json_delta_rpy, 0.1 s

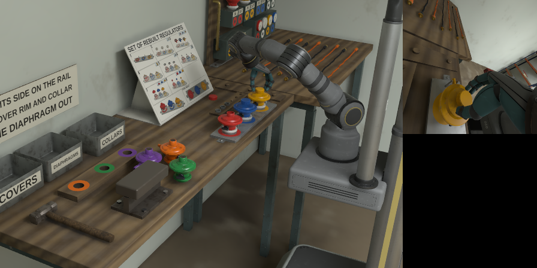R 408 -145 89, 0 0 -100, -70 -71 0, 38, tips 13 14 104, 20 64 106, 6 65 105. Base. Camera -254 1806 850, 38 -82 -42, -90 -43 4

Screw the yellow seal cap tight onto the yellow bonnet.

{"arm": {"rotation": {"roll": -0.2, "pitch": 0.1, "yaw": 11.5}, "grip": 0.50}}
